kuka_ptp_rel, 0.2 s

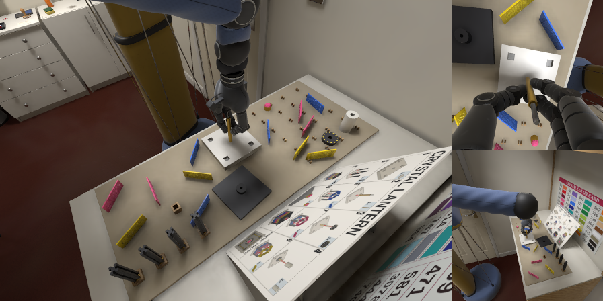R joints 85 49 -110 108 -71 -8 -19, 653 -310 974, -6 -2 -100, -97 22 6, 0, tips 0 -11 175, 15 13 178, -15 2 174. Torso joints 936. Base. Camera 952 -676 1472, -41 45 -79, 80 60 -7

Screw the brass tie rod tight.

PTP_REL {A1 -1.42, A2 1.09, A3 2.32, A4 -0.48, A5 -0.24, A6 0.54, A7 20.41}
SET_index({index_x 0.0, index_y -1.5, index_z -0.4})
SET_torso({t1 -1.5})
